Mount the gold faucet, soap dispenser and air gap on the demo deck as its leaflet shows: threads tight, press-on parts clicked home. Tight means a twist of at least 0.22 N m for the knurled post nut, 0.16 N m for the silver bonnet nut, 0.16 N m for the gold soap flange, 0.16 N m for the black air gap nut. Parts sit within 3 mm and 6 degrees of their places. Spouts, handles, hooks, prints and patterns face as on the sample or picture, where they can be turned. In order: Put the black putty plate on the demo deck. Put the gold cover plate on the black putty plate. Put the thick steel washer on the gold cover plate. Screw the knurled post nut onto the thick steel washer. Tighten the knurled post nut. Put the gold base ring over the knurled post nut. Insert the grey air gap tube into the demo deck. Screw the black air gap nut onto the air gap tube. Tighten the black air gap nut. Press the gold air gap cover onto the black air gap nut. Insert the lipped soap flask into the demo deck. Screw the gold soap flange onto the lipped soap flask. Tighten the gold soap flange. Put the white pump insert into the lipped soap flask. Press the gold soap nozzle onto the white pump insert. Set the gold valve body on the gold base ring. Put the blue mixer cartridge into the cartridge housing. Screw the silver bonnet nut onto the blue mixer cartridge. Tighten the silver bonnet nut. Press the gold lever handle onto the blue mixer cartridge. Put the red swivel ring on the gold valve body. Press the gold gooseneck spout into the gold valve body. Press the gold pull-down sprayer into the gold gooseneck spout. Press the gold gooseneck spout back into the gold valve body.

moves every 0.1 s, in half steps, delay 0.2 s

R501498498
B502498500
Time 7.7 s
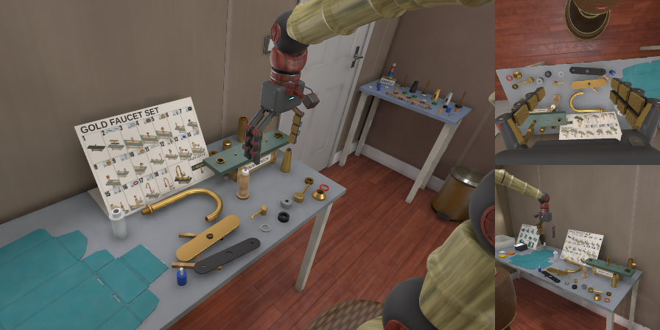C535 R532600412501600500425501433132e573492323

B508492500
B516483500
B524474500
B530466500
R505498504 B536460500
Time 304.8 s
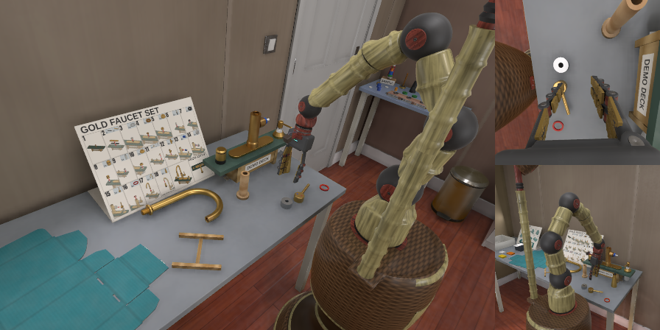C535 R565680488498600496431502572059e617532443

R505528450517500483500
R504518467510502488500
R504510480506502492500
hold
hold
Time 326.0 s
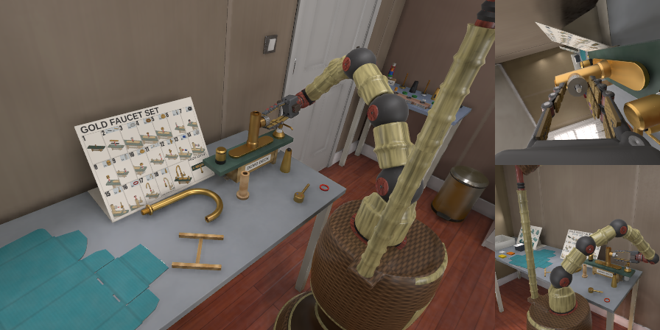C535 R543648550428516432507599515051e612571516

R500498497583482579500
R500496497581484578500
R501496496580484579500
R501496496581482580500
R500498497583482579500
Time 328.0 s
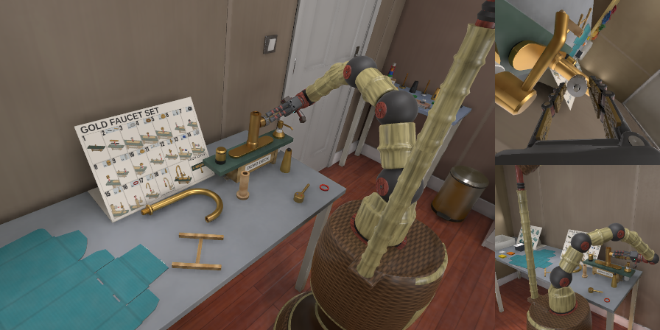C535 R543648550429515432546437438051e613577512

R500496497567486566500
R500496497550490549500
R500496497528494529500
hold
R500496497502498501497
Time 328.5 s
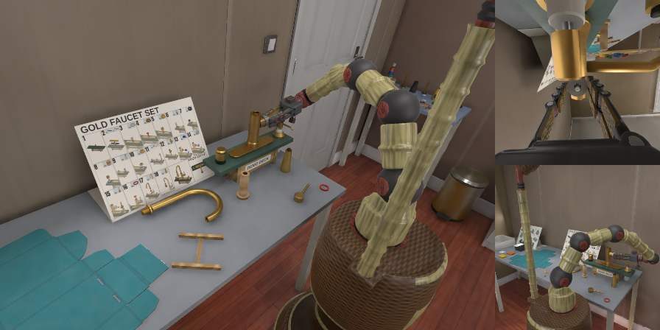C535 R543648550428515432569504428042e613579511

Re500520497
Re500520497
hold
hold
hold
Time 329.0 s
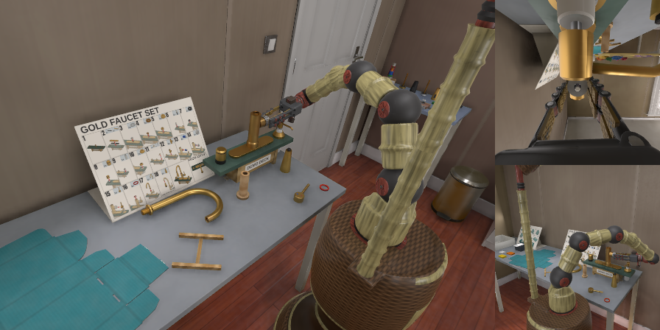C535 R543648550429515432570504428042e613580511

R500496497483504483500
R500496497463508464500
R500496497442512441500
R500496497429516428500
R501496496422518422500
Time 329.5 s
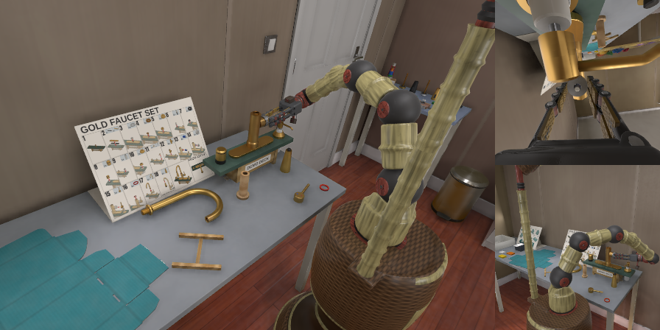C535 R543648550429515431564472428042e613579511

R503496497420520421500
R503496497420518421500
R503496497420518421500
R503496497421518419500
R503496497420518418500
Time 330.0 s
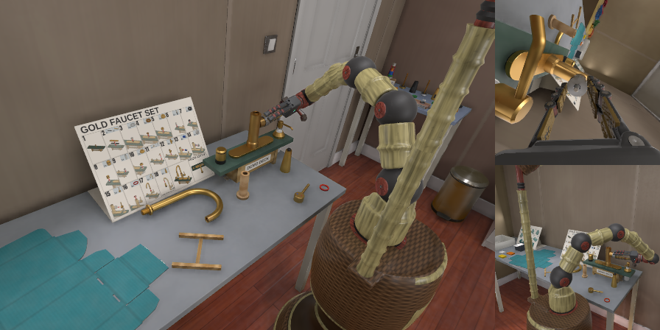C535 R543648550429514431510405470043e613576513

R501496496420518418500
R501496496420518421500
R501496496420516421500
R501496496420516421500
R501496496419516420500
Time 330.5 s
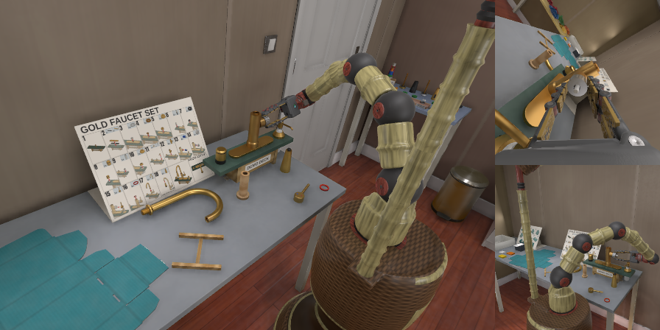C535 R543648550429516432442433546043e613574514

R501496496419518420500
R500496497419518422500
R500496497419518422500
R500496497420518421500
R501496496419518420500
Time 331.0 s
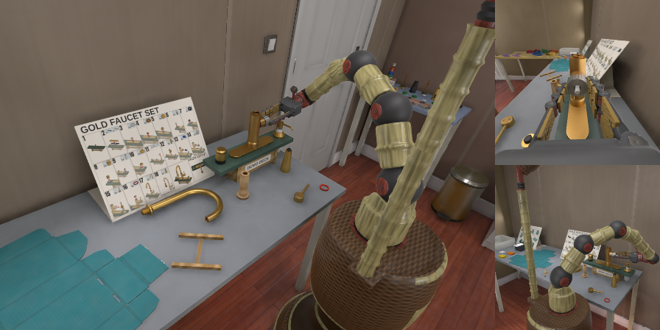C535 R543648550429515431436526572042e612573515

R501496496419518420500
R501496496420520421500
R501496496421518419500
R501496496421518419500
R501496496420518418500
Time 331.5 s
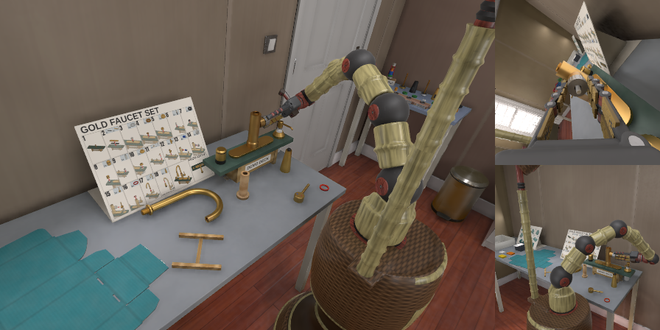C535 R543648550429514431483591537043e612572516

R501496496423518421510
R501496496436514434508
R500496497454510452500
R500496497489502488500
R500496497525494523500
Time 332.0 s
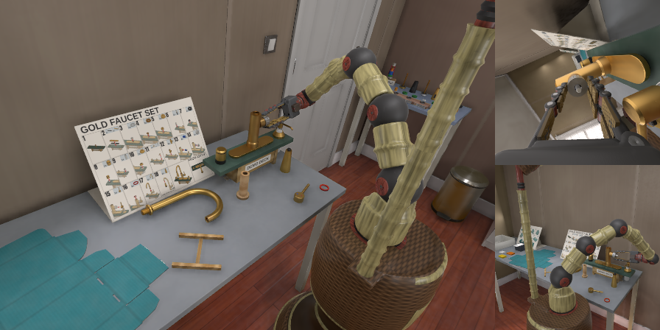C535 R543648550428515432541588477043e612570517

R500498497556488554500
R500496497573484571500
R501496496581482578500
R500496497583484579500
R500498497581484578500
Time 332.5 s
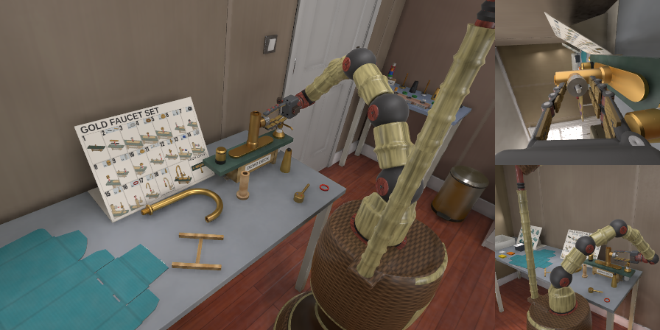C535 R543648550429516432492595530051e612571516

R501496498580482579500
R501496498581482580500
R500498497581482580500
R501498496583484579500
R501496496583484579500
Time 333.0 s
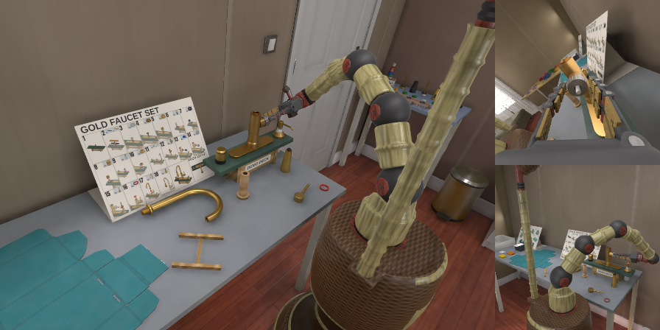C535 R543648550429515432440537571051e612572516

R501496496580484579500
R500496497580482579500
R498498499581482578500
R500496497583482579500
R500496497583482579500
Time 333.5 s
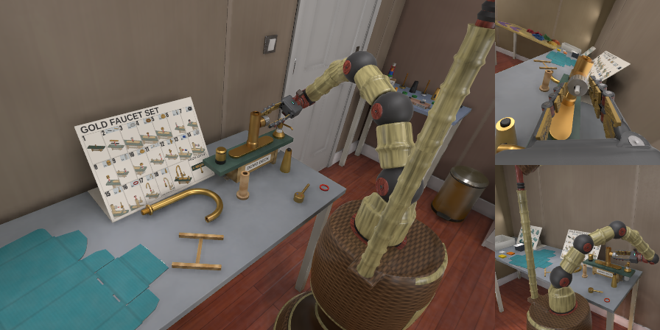C535 R543648550429515432438442552051e612573515

R501496496581484580500
R500496497581484580500
R500498497580482579500
R500496497581482578500
R500496497581484578500
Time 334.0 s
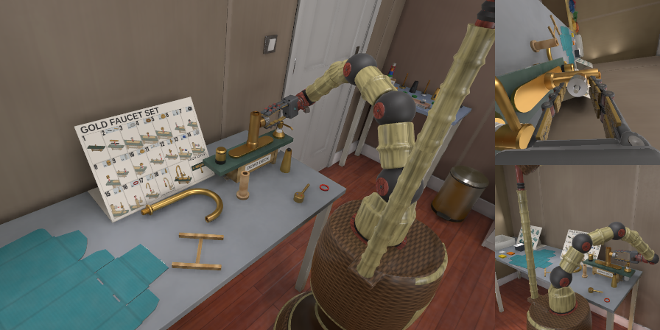C535 R543648550429515431501403477051e613575514

R500496497583484579500
R501496496581482580489
R500496497581482580500
R500498497580484576500
R500498497567486563500
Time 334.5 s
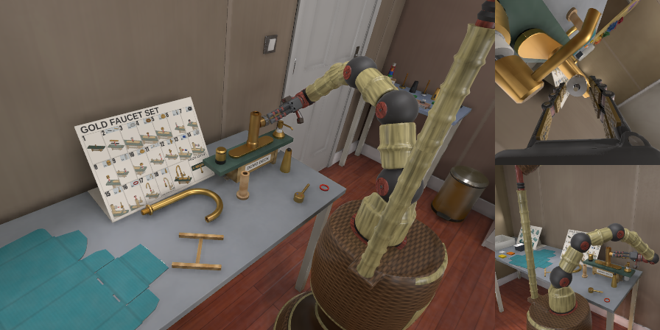C535 R543648550429515431556454431051e613577512

R500496497550490549500
R500496497528494529500
hold
hold
R500496497500500500500
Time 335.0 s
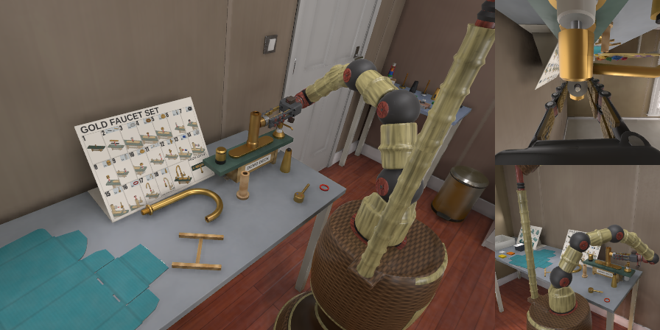C535 R543648550429515432570505428042e613579511

R500496497500500500497
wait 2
R500496497483504483500
R500496497463508464500
R500496497442512441500
R500496497429516428500
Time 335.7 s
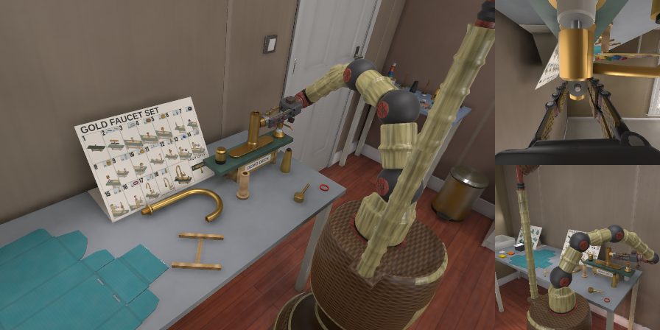C535 R543648550429515431568488427042e613578512

R500496497422518422500
R503496497420520421500
R503496497419520420500
R503496497420520418500
R501496496420518418500
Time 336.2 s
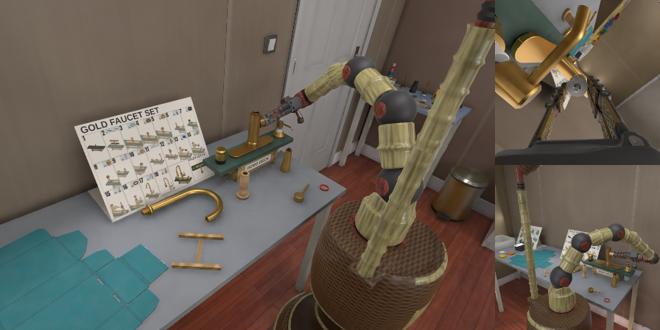C535 R543648550429515431530418451043e613576513

R501496496420516418500
R501496496419516420500
R501496496420518421500
R501496496420518421500
R501496496419516420500
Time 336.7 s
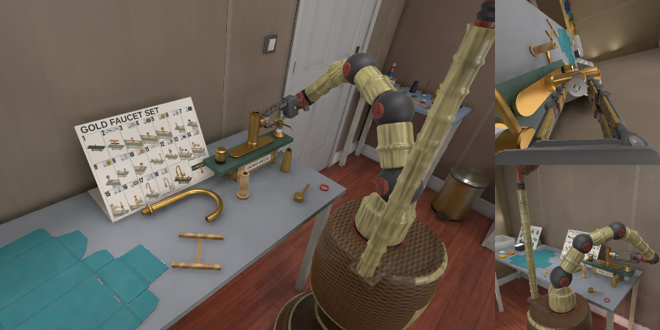C535 R543648550429515432462410520043e612573514

R500496497419516420500
R500496497419516420500
R500496497420518421500
R499496494420518421500
R499498494419518420500
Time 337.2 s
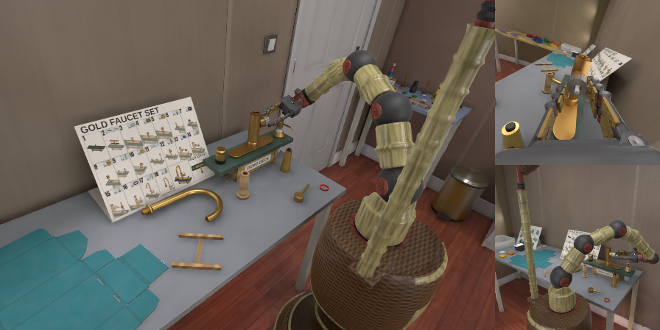C535 R543648550429516431430497571042e612572515

R501498496419518420500
R501498496419520420500
R501496496419520420500
R501496496420520418500
R501496496421518419500
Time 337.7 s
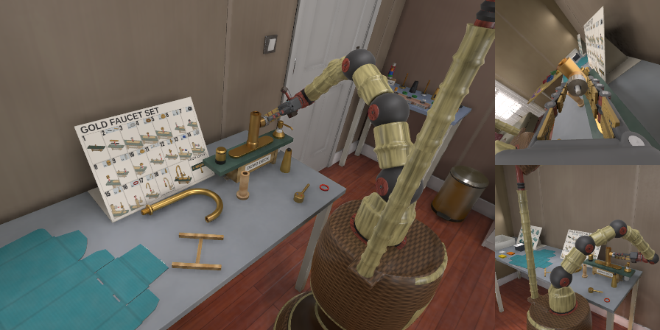C535 R543648549429515431464577553043e612571516

R501496496421518419500
R500496497422516422510
R500496497434514432508
R500496497453510450500
R500496497489502488500
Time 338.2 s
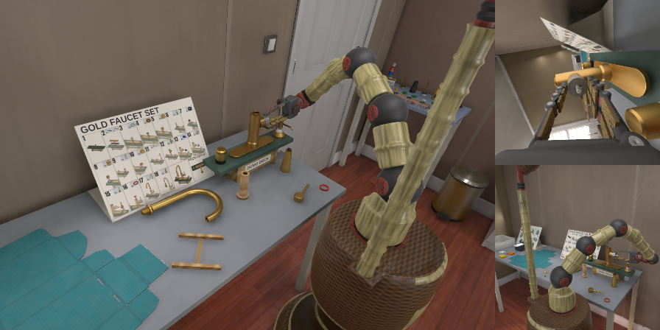C535 R543648549429515432536592483043e612570517

R500498497526494525500
R500498497556488554500
R500496497572484570500
R501496496580484576500
R501498496581484578500
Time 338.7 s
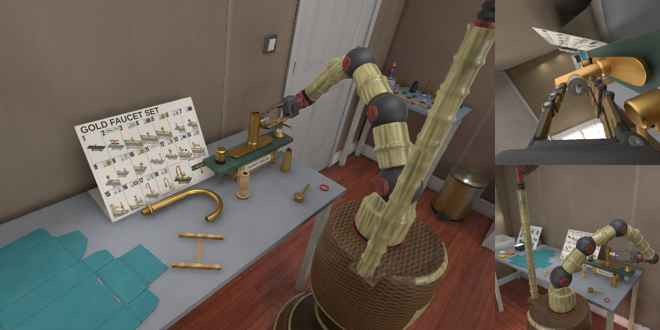C535 R543648549429515432521598500051e612571517

R500496497581482580500
R500496497581482580500
R500496497581482580500
R501496496581484578500
R500496497581484578500
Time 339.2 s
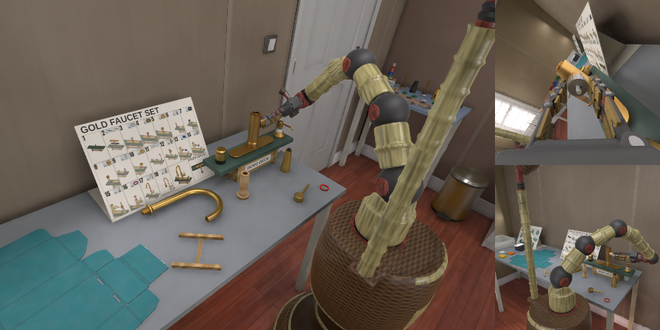C535 R543648549429515432454564562051e612571516

R500498497580484579500
R500498497581482580500
R501498498583482579500
R500496497583482579500
R501496496581482578500
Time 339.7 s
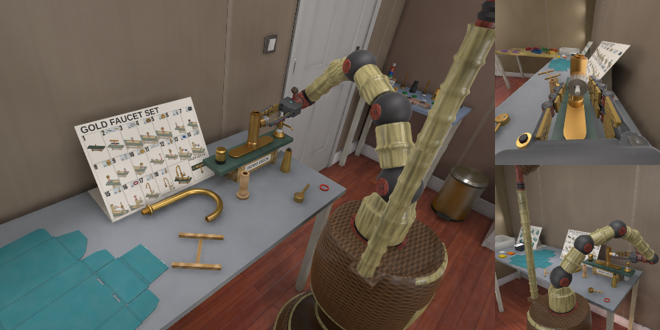C535 R543648549429515432431470566051e612572515

R500496497580484579500
R500496497580484579500
R500496497580482579500
R500496497583482579500
R500498497583484579500
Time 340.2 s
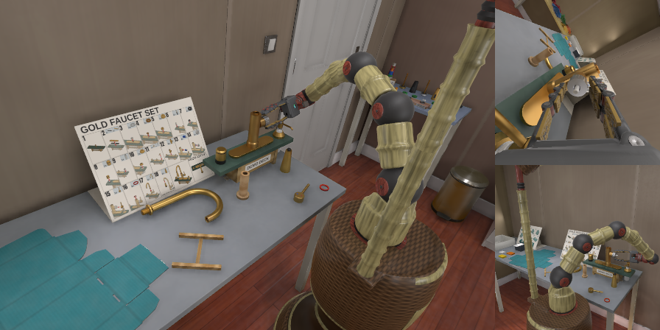C535 R543648549428515432472404508051e612574514

R500496497581484578500
R500496497580482579500
R500498497580482579485
R500498497581484580500
R501496496580484576500
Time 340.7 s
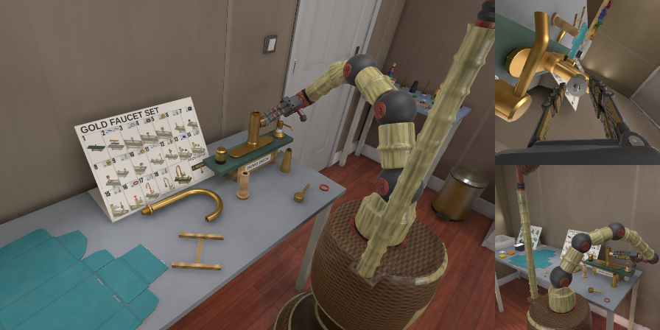C535 R543648549429515431545435439051e612576513

R501494496569486565500
R500496497550490549500
R500496497528494529500
hold
hold
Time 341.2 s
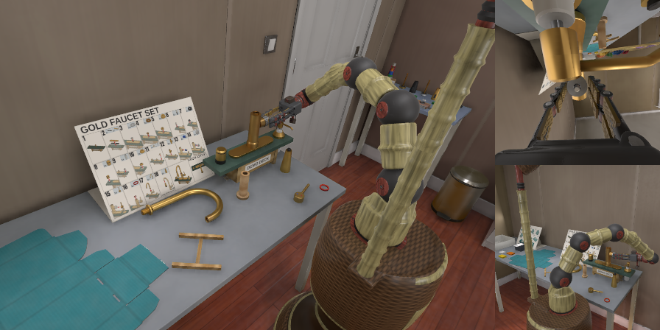C535 R543648549428515432569499428043e613578512

hold
R501498496500500500494
hold
hold
R501498496483502483500
R501498496465506463500
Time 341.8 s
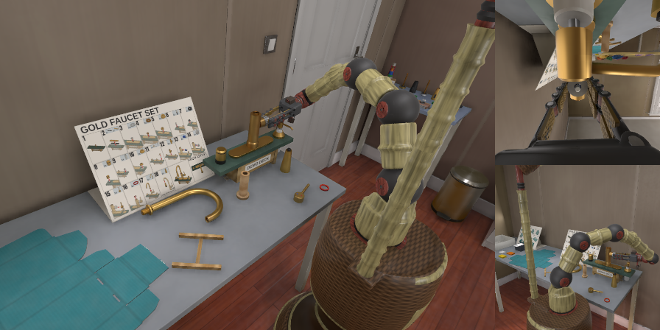C535 R543648549428515432569502428042e613578511

R501498496445512444500
R501498496433516431500
R501498496423518423500
R501498496422518422500
R501498496423520421500
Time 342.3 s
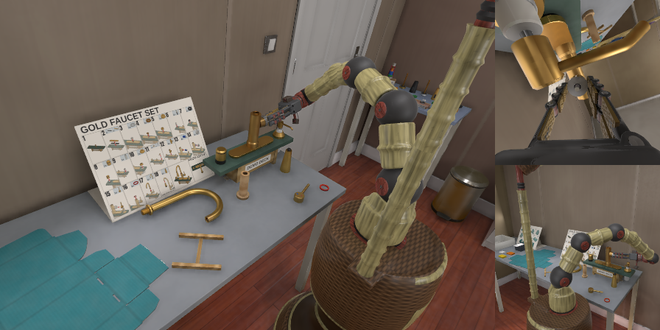C535 R543648549429515431554448434042e612577513

R502496494425518422500
R502496494425518422500
R501496496423516421500
R501496496421516419500
R498496496421516419500
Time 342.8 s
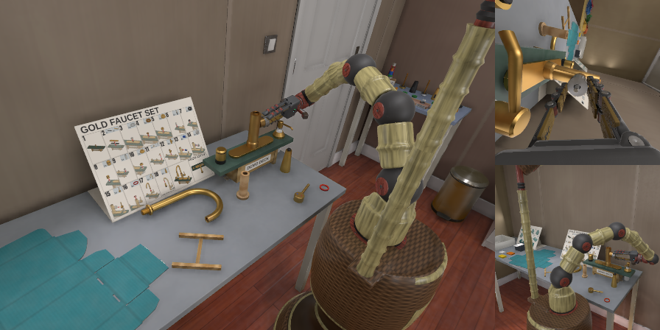C535 R543648550428514432494401485043e612574514

R497498497423518421500
R497498495420516421500
R497498495422516422500
R495500496423516423500
R497498495433512434500
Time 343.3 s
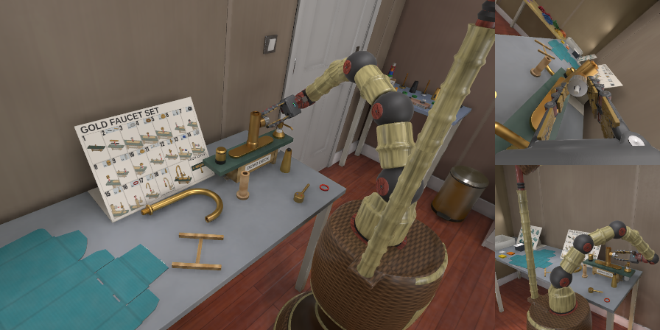C535 R543648549428515432440438550043e612573515

R498498496450510448500
R498502496472506469500
hold
hold
R498496496498500499515
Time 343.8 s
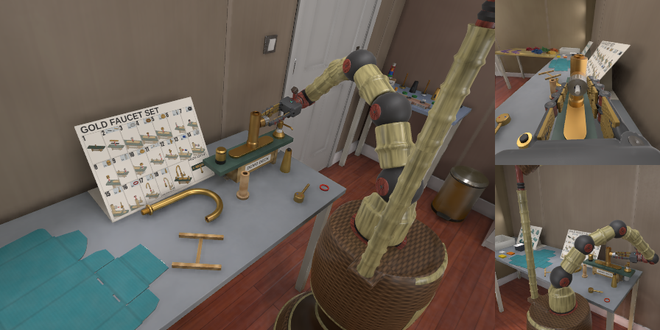C535 R543648549429515432430493571042e612572515

Re498514499
hold
hold
hold
hold
